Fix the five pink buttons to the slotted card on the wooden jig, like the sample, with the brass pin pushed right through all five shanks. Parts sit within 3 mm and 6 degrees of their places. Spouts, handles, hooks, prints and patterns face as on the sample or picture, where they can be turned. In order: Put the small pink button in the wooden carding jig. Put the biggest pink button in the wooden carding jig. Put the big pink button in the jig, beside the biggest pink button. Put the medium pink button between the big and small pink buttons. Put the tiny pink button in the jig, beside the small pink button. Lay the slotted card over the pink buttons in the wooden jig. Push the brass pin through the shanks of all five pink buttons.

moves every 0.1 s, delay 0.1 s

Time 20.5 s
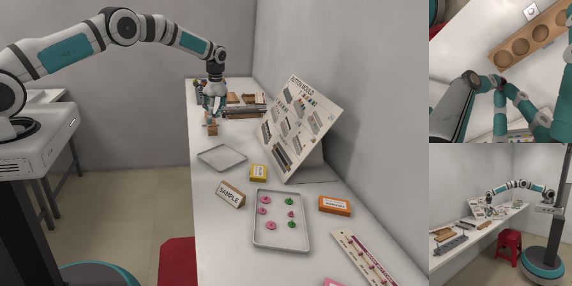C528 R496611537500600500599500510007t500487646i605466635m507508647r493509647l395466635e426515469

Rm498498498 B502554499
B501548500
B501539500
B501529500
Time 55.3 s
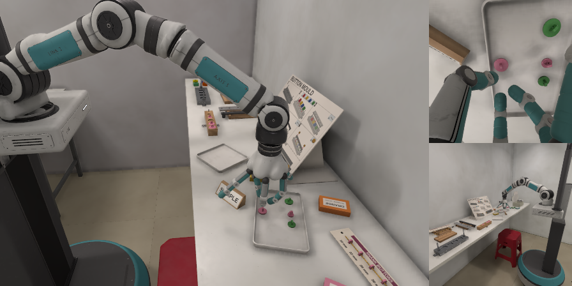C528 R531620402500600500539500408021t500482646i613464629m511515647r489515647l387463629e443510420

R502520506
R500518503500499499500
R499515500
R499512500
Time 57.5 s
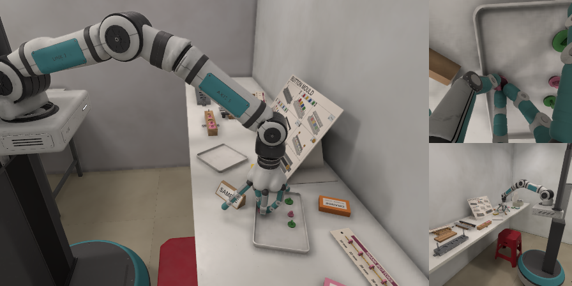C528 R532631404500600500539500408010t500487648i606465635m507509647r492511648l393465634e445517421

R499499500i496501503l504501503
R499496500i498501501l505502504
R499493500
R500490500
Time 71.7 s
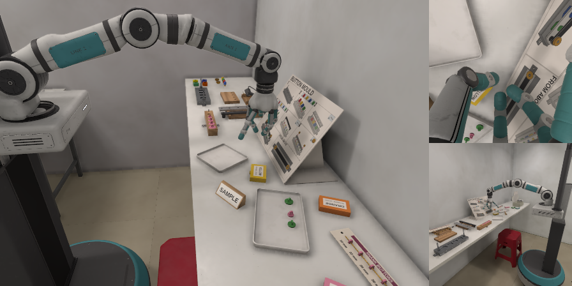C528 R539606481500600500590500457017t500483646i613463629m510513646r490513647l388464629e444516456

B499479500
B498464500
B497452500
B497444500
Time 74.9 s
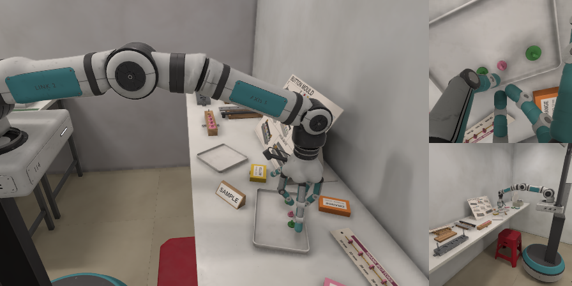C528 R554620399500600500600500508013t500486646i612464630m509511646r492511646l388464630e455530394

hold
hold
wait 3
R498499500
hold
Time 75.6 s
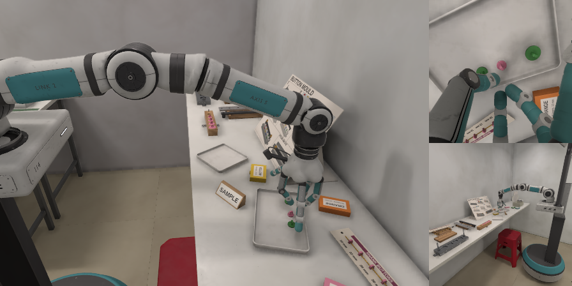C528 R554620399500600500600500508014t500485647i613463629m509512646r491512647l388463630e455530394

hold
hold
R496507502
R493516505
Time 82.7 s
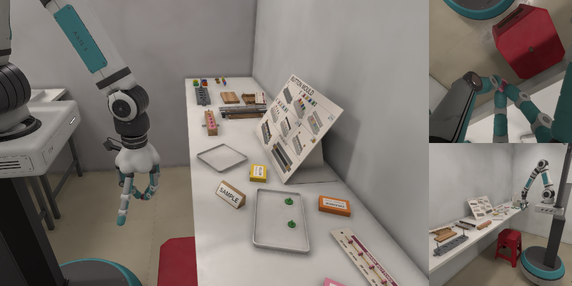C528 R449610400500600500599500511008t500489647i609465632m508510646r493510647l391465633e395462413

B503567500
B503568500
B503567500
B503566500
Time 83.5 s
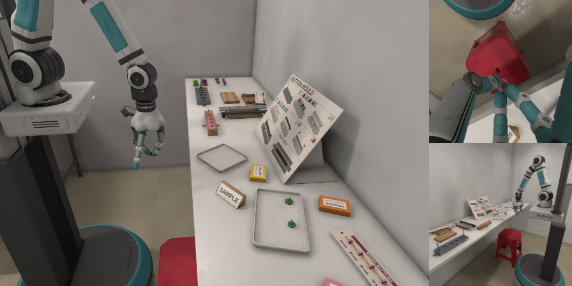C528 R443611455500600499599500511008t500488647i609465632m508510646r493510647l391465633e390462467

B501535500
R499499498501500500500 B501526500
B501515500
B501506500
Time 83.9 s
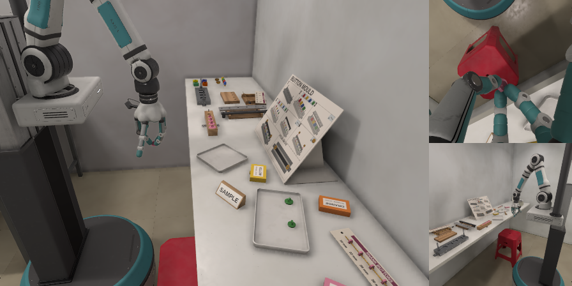C528 R442610469500600500599500511008t500488647i609465632m508510646r493510647l391465633e388462478

B503505500
B507511500
B513519499
B518527499
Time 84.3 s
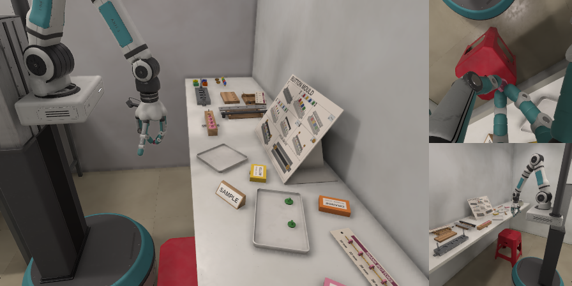C528 R443610470500600500599500511008t500488647i609465632m508510646r493510647l391465633e389462481

B522534499
B526540499
B530545499
B533549498
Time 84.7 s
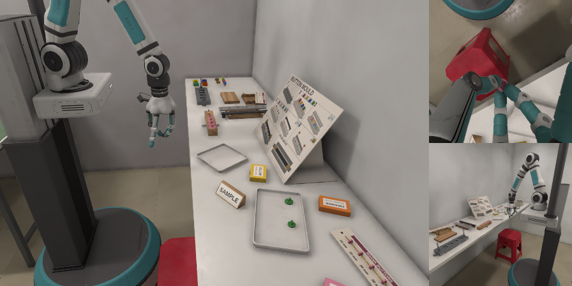C528 R451610488500600500599500511008t500488647i609465632m508510646r493510647l391465633e399462501

B535553498
B537556498
B539558499
B539559498
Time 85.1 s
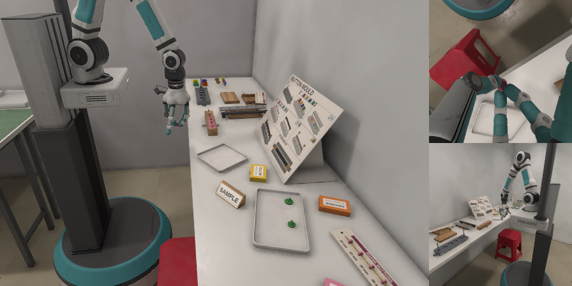C528 R461610509500600500599500511008t500488647i609465632m508510646r493510647l391465633e407462520

B539559498
B538557498
B537555499
B534552499
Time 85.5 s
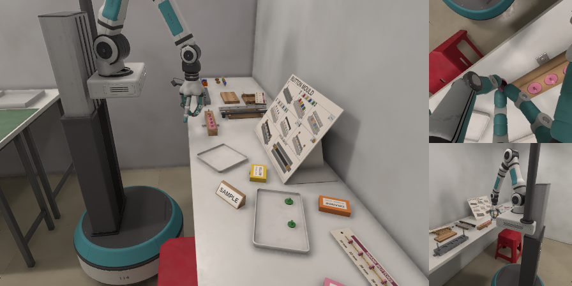C528 R476611540500600500600500510008t500488647i609465632m508510646r493510647l391465633e424462553

B532548499
B529543498
B525538498
B520531499
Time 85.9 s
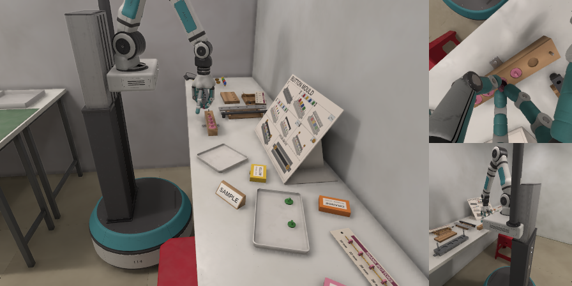C528 R486611561500600500600500510008t500488647i609465632m508510646r493510647l391465633e433462573

B516524500
B511517500
B506510500
hold
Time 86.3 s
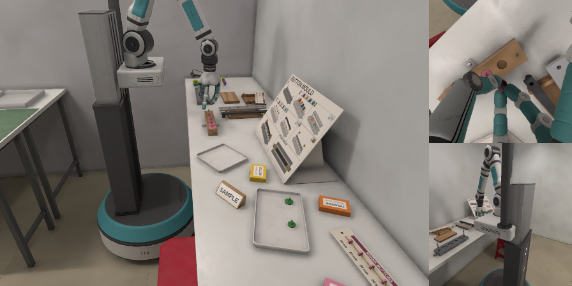C528 R491611571500600500600500509008t500488647i609465632m508510646r493510647l391465633e437462581

hold
hold
R500500500
hold
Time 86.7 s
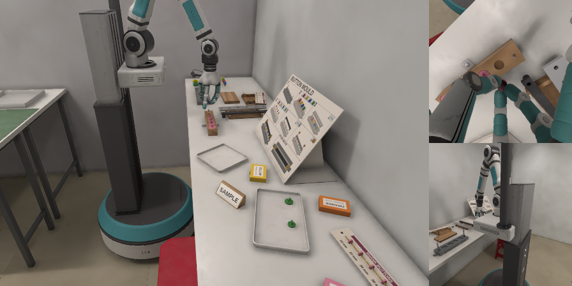C528 R491610571500600500600500509008t500488647i609465632m508510646r493510647l391465633e437462582

hold
hold
R497508499
R495516499
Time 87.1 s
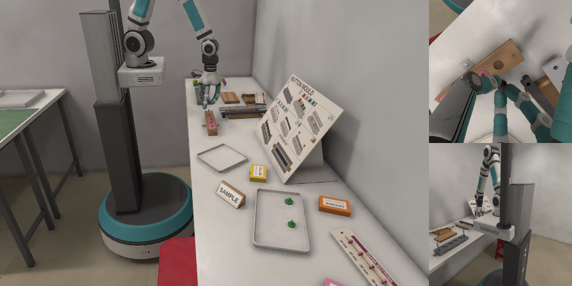C528 R491611571500600500600500509008t500488647i609465632m508510646r493510647l391465633e438462582

R496520499500499500500
R497520499
R498518500
R499514500
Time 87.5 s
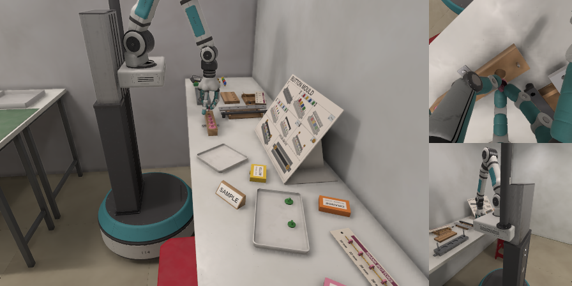C528 R490620571500600500599500510008t500488647i609465632m508510646r493510647l391465633e447466580

R500510500
R499508499
hold
R499501500
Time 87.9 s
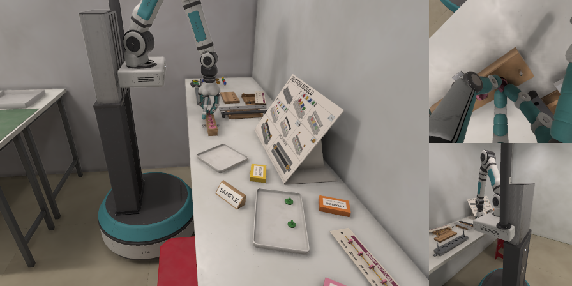C528 R490624571500600500599500510008t500488647i609465632m508510646r493510647l391465633e450468579

hold
Rm499498499
Rm499499500l498499498
Rt500501500m500499500r501500500l499500499
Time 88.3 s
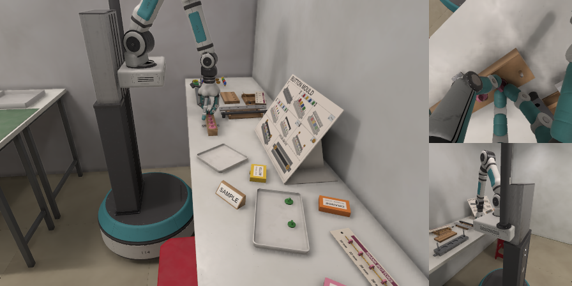C528 R490624571500600500599500510008t500488647i609465632m507510646r493510647l391465633e450468579

Rt500499500m500501500r500501500l499500500
Rm501501500
Rt500499500m501502500r499501500l499500499
Rt500498500r499501500l500500501
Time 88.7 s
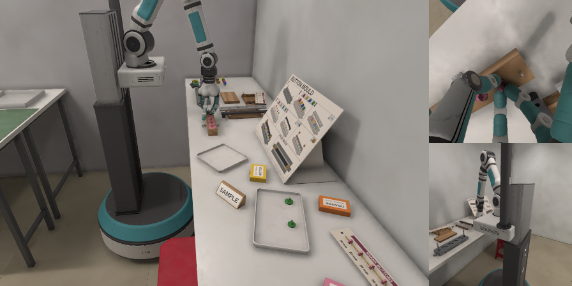C528 R490624571500600500599500510010t500487647i609465632m508511646r492510647l392465633e450468579

Rr499502500l502500502
Rl501500500
hold
hold
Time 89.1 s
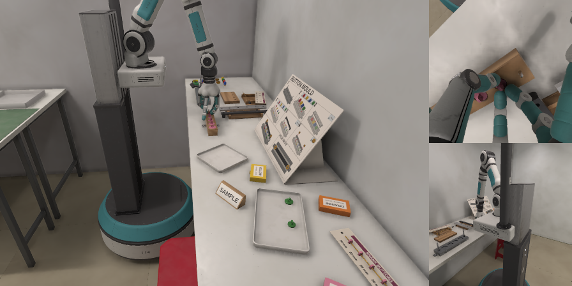C528 R490624571500600500599500510013t500486647i609465632m509512647r491512647l394466636e450468579

R499498499
R499494499
R500489499500499500500i502500499l495498496
R502484499500496500500i503499498l496499497
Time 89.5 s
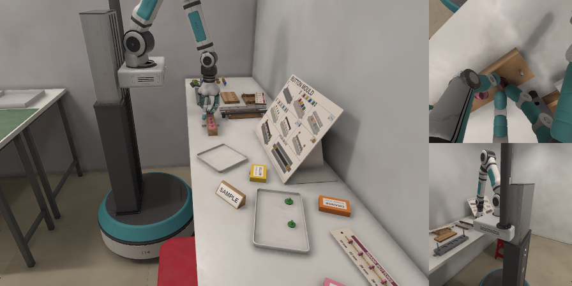C528 R490622571500600500599500511013t500486647i610464631m509512647r491512647l396466637e448467580

R504482498500492500500l496499497
R509483496500485500500l496499496
R514484494500478500500i501500499l496498496
R517486493500475500500
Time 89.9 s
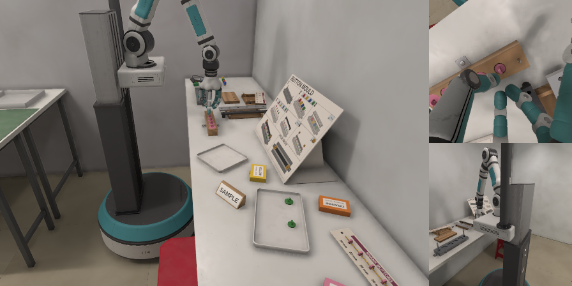C528 R494615570500600500595500532013t500486647i612464630m509512647r491512647l392465634e443464580

R518489493500475500500l495498495
R519492493500480500500l496499496
R518493493500488500500
R511496496500494500500
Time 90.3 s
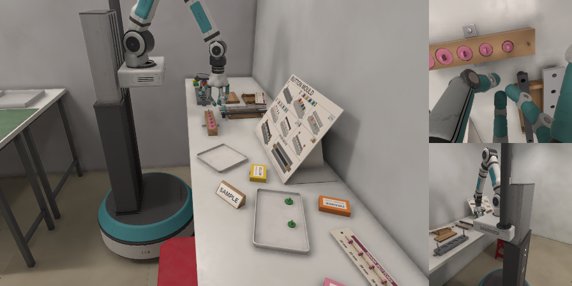C528 R502611567500600500582500558013t500486647i613464629m509512647r491512647l392465633e445465580

hold
Rl494498494
hold
R500499501t500498500m501501500r499501500l496499496
R506499508500501500500t500495500m503504500r497504500l496499496
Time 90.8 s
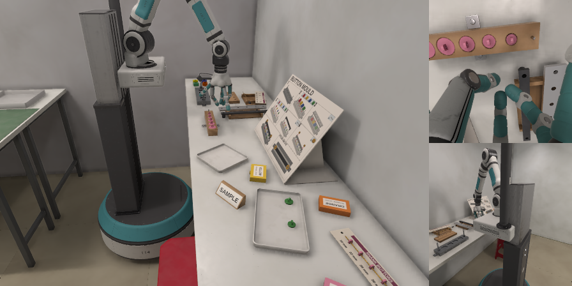C528 R503611567500600500581500559014t500485647i613464629m509512647r491512647l390464632e445465580

R513500517500502500500t500492500m505507500r495506500
R520500527500504500500t500490500m506509500r494508500l496499496
R526500533500506500500t500489500m507510500r493509500
R530499538501508499500t500489500m507510500r493510500
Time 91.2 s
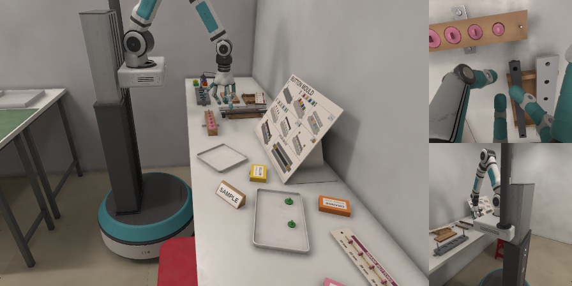C528 R508611574499600500583501556028t500478647i613464629m513518646r487517647l390465632e448467582

R532499541501511499500t500489500m507510500r493510500
R533499543500513500500t500489500m507509500r493510500
R533500543500514500500t500490500m507509500r493509500
R533500542501514499500t500493500
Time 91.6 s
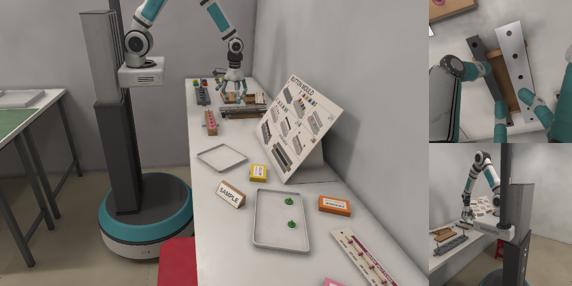C528 R522611591499600499590501543056t500463647i613464629m521529646r479529646l390465632e456471589

R532499542501515499500
R532499542501515499500
R533500543501515499500r500501500
R533500543501515500500
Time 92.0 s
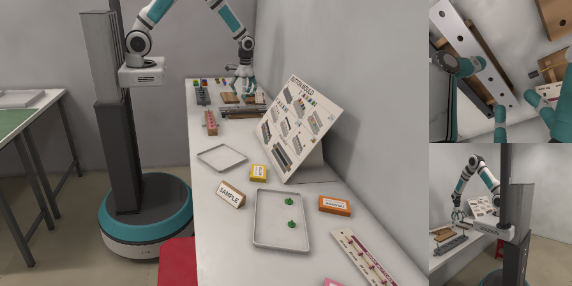C528 R539611612500600500598500519071t500457647i613464629m526535646r474535647l390465632e466480600

R533499542501514500500
R533499542500513499500
R532500541500512499500
R530501538501509499500
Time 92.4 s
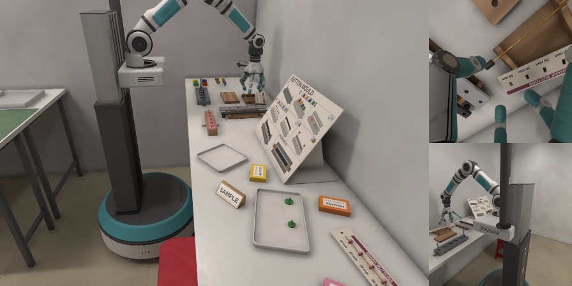C528 R553611631500600499600500499071t500457647i613464629m526535646r475535647l390465632e475491609

R526502532501507499500
R520504525501505499500
R514505518
R507503509500501500500
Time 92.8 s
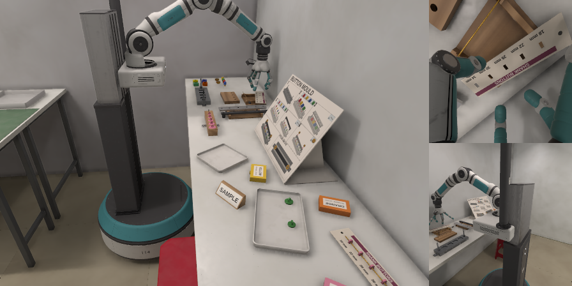C528 R564613644500600500599500489071t500457647i613464629m526535646r475535647l390465632e480502614

R502501503
hold
hold
R499498498
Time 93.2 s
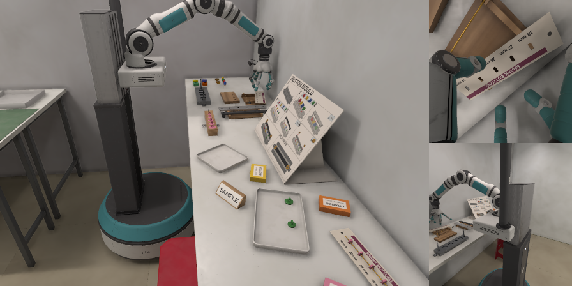C528 R565614646500600500599500488071t500457647i613464629m526535646r475535647l390465632e481503615

hold
R499503500
R500511502
R501517502
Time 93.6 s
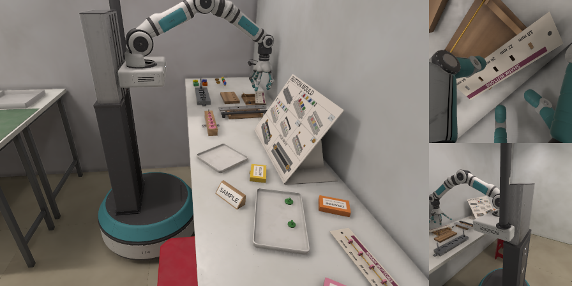C528 R565615646500600500599500489071t500457647i613464629m526535646r475535647l390465632e481504615

R501519501
R499518499501499499500
R499516499
R499513499500500500500
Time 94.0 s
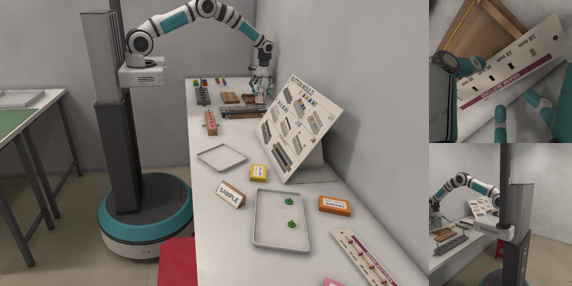C528 R566623647500600500599500489071t500457647i613464629m526535646r475535647l390465632e483508616

R499510499
R499506499
hold
hold
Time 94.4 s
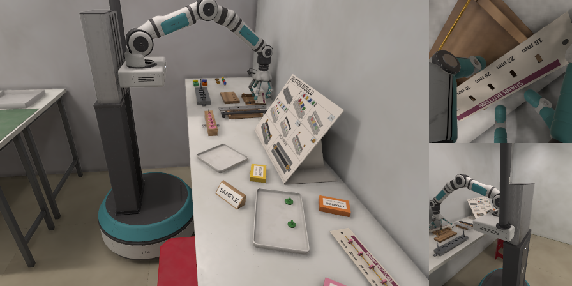C528 R566628647500600500599500489071t500457647i613464629m526535646r475535647l390465632e484511616

hold
R499499499
Rt500502500m499499500r501499500l497499497
Rt500506500m497496500r503496500
Rt500509500m495494500r505493500
Rt500510500m494492500r506491500
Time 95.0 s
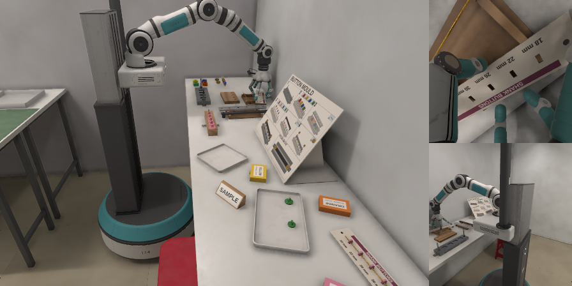C528 R566628647500600500599500489065t500460647i613464629m524533646r476533647l390465632e484511616

Rt500505500m493491500r506491500
Rt500505500m498496500r503496500
Rt500505500m501501500r503495500
Rt500504498i499500501m499498499r502497498
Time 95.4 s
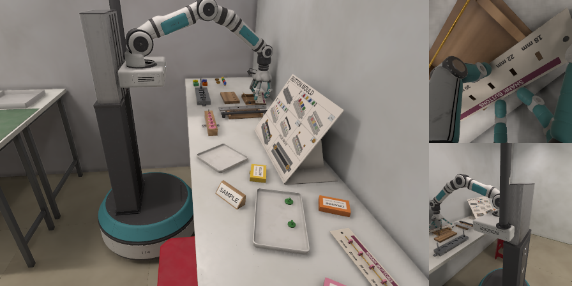C528 R566627647500600500599500489050t500467647i613464629m519527647r481527648l390465632e484511616

Rt500507497i495501505m497495498r504494497l500499500
Rt500509496i494502505m495493497r505492496l503501503
Ri494502505l506502505
Ri494502505l507502505
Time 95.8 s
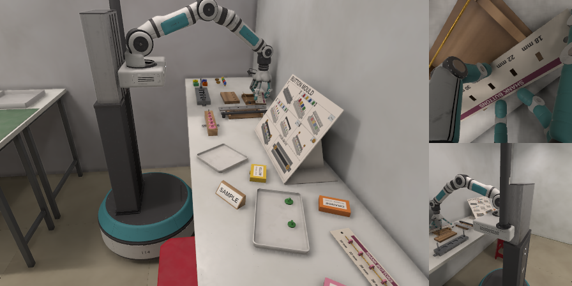C528 R566628647500600500599500489050t500468647i608465633m519527646r481527647l392465634e484511616

Ri494502505l506502504
Ri494502505l505502504
Ri494502504l506502504
hold
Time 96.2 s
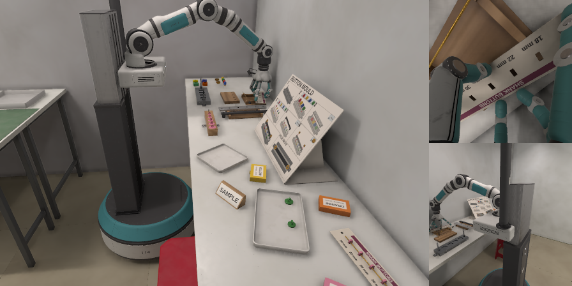C528 R566628647500600500599500489049t500468647i601467639m518527646r482527647l400468640e484511616

Rl502501501
R499495499i496501502l502501501
R499491499i495501503l503501501
R500489499
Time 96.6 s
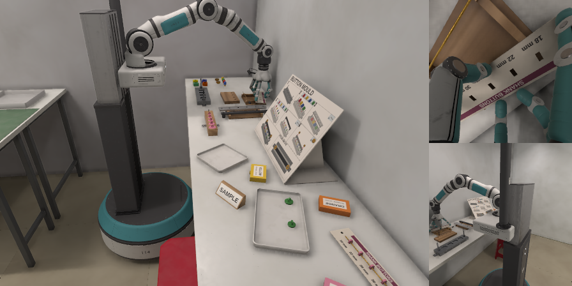C528 R566626647500600500599500489049t500468647i596469642m518527646r482527647l405469643e484510616

R499490499i496501502l504501502
R499489498i498501501l505501502
R497486496
R493483490i498501501
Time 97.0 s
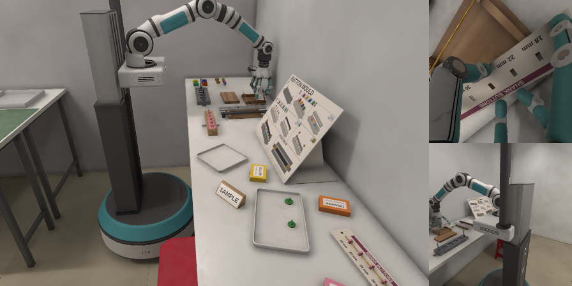C528 R566622646500600500599500489049t500468647i592470644m518527646r482527647l410471645e482507616

R488482484500499500500
R482482474500498500500
R476485466500498500500
R472488459500498500500
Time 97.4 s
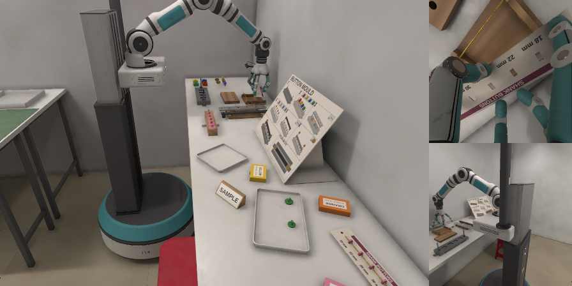C528 R558615636500600500600500491049t500468647i591471645m518527646r482527647l411471645e477495610

R470490457500497500500
R469493455500496501500
R468495455500496501500
R468495455500497500500
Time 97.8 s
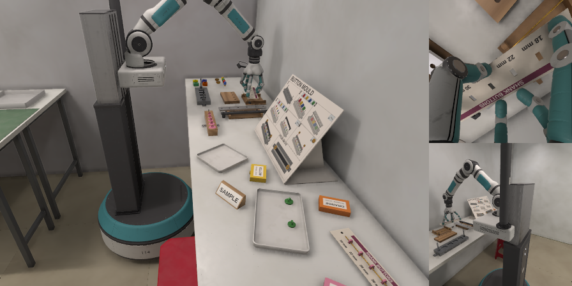C528 R545612618500600501600500497049t500468647i591471645m518527646r482527647l411471645e469483601

R468495455500497500500
R469495455499496500500
R469495455499496501500
R468495455500496501500
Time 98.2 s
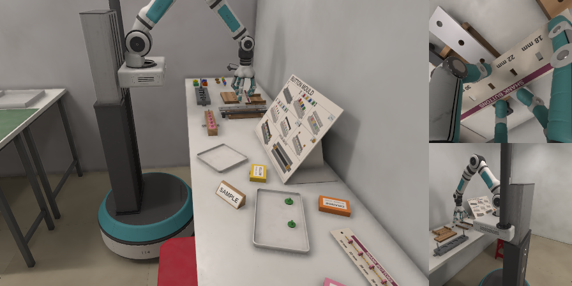C528 R532610599500600500600500502049t500468647i590471645m518527646r482527647l411471645e461474592

R468496455500496500500
R468496455499497500500
R469496455499497500500
R469496455500497501500
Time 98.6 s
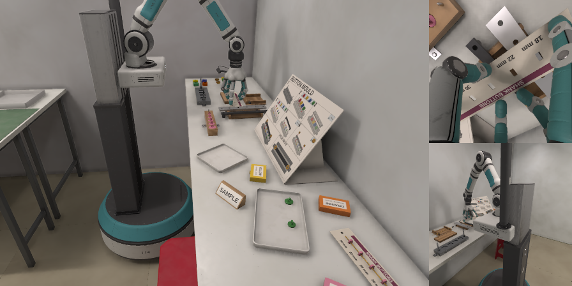C528 R520609582501600500600499506049t500468647i590471645m518527646r482527647l411471645e454470586

R469496456500497501500
R472498460
R475499465499499500500
R480502472499499500500
